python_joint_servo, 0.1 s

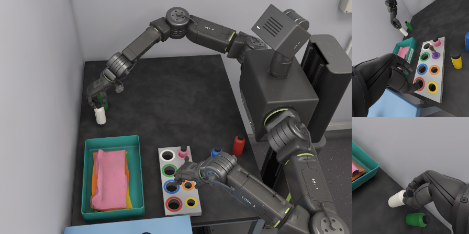R joints 104 31 -110 78 -105 54 -127, 667 -144 127, 0 0 -100, 100 5 0, 16, tips 13 24 104, 18 52 106, 3 53 105, -11 46 103, -24 48 92. L joints 124 93 -114 139 96 -60 1, 367 251 152, 0 0 -100, -70 72 0, 32, tips 12 -17 104, 18 -61 105, 3 -62 105, -11 -62 102, -23 -64 92. Torso joints 610. Base. Camera 510 853 1107, -10 -68 -73, -99 12 3
right.servo_j([1.816, 0.534, -1.924, 1.368, -1.832, 0.948, -2.212])
right.gripper.move(0.016)
right.move_thumb(0.013, 0.024, 0.104)
right.move_index(0.018, 0.052, 0.106)
right.move_middle(0.003, 0.053, 0.105)
right.move_ring(-0.011, 0.046, 0.103)
right.move_little(-0.024, 0.048, 0.092)
left.servo_j([2.169, 1.622, -1.995, 2.422, 1.670, -1.056, 0.017])
left.gripper.move(0.032)
left.move_thumb(0.012, -0.017, 0.104)
left.move_index(0.018, -0.061, 0.105)
left.move_middle(0.003, -0.062, 0.105)
left.move_ring(-0.011, -0.062, 0.102)
left.move_little(-0.023, -0.064, 0.092)
torso.move(0.610)
base.move(0.000, 0.000, 0.000)

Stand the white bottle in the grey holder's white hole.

right.servo_j([1.869, 0.590, -1.916, 1.499, -1.834, 0.986, -2.187])
right.gripper.move(0.001)
right.move_thumb(0.013, 0.040, 0.099)
right.move_index(0.018, 0.042, 0.102)
right.move_middle(0.004, 0.047, 0.103)
right.move_ring(-0.011, 0.047, 0.102)
right.move_little(-0.023, 0.048, 0.092)
left.servo_j([2.169, 1.623, -1.994, 2.423, 1.670, -1.056, 0.018])
left.gripper.move(0.033)
left.move_little(-0.024, -0.063, 0.092)
base.move(0.000, 0.000, 0.001)
